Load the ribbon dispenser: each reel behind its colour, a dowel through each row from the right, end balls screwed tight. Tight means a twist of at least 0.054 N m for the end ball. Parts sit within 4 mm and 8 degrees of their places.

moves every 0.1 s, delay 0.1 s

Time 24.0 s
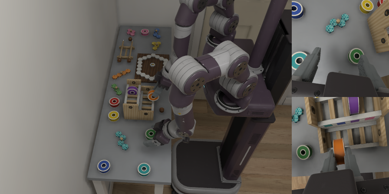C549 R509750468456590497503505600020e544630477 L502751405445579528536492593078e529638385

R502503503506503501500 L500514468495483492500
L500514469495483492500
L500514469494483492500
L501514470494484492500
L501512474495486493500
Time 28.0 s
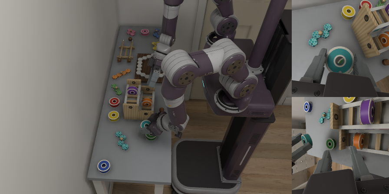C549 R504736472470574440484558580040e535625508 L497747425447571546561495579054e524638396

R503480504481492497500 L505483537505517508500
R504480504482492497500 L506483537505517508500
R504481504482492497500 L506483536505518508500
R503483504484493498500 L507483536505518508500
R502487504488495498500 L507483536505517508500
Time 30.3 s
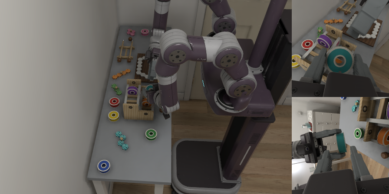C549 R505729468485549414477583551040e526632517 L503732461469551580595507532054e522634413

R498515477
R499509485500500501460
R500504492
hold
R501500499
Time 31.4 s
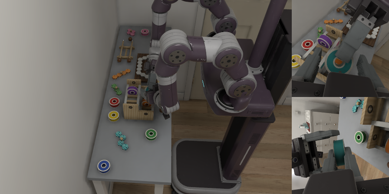C549 R504733461485549414476582551020e523637511 L503731461469550581595507532073e522634413

R501499501 L501499498500500500504
R500497506502501500500 L504494489
R500496510505503501500 L505489478500498500500
R498498506510505502500 L496495466498492497500
R494502500515507503500 L485506458496486494500
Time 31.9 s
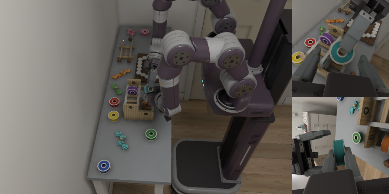C549 R503733463481555419477578558020e526633511 L503729452466552579593506536077e525631406

R491504497517508503500 L477514457496483493500
R492505497517508503500 L474518460495482493500
R492505498517508503500 L473519463495482493500
R493505499517508503500 L474519464495482492500
R493504499517508503500 L474519463494482492500
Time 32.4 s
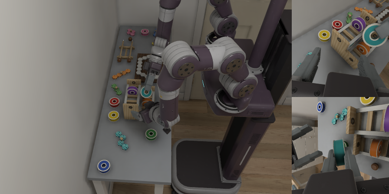C549 R498736462468575442483555582020e534625499 L489738431452562562578498563077e524634397

R493503499517508503500 L474519462494482493500
R492503499517508503500 L474520463494481493500
R493503499517508503500 L474519463495481493500
R493502500516507503500 L477517466495483493500
R495502500514506503500 L480515470495485494500
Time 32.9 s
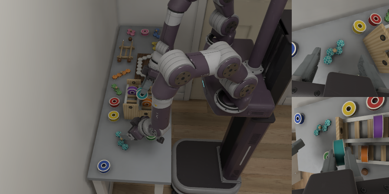C549 R494738461457586472493528596020e543624489 L476748412445573540554495584077e521639393

R495502499513506503500 L480515470495485494500
R494502500515507503500 L478517467495483493500
R494503501515507503500 L476518464494482493500
R496503502513506502500 L475519462494481493500
R499502502510505501500 L478517465495483493500
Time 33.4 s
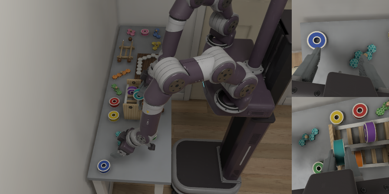C549 R490740460452588500504502600020e540624477 L462759393446583516524497597077e517646392

R501500502 L483512472496486495500
L489507481496490497500
L495502492497494498500
hold
hold
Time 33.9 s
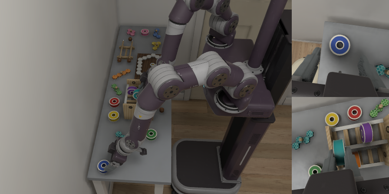C549 R491740460452588503505500600020e540625475 L458762386449586506512500599077e514649391

hold
R492504502 L495509500
R484509503500500501500 L488520501
R481516503 L483527502
R483521502 L482528503
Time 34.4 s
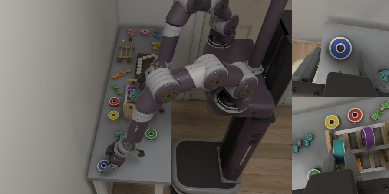C549 R485744461451587503506500600020e536629475 L454769386449586506512500599077e511657392

R489521502 L487522502
R494518501 L493514501500500501460
R498513501 L497505501500500501460
R501510501 L499502501500500501460
R501505501 L499499501499500501490
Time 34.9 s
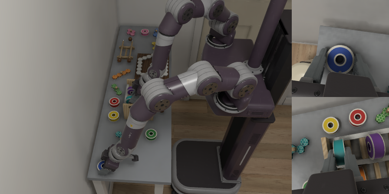C549 R481753461451587503506500600020e531638473 L449777386449586506512500599055e509666392

R501503501499500500514 L501499501499500500490
R501501501499500500507 L501499501500500500490
hold
hold
L501497501
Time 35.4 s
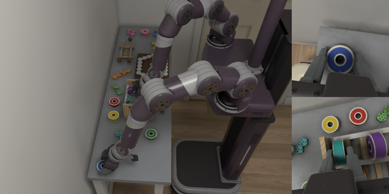C549 R481754461451587502506500600027e531639473 L449777387449586506512500599055e509666392

L501487501
R501497501 L502476503500501500500
R504487501 L510468515502506503500
R508476502 L518466528503512505500
R519470507497498500500 L524470536505515507500
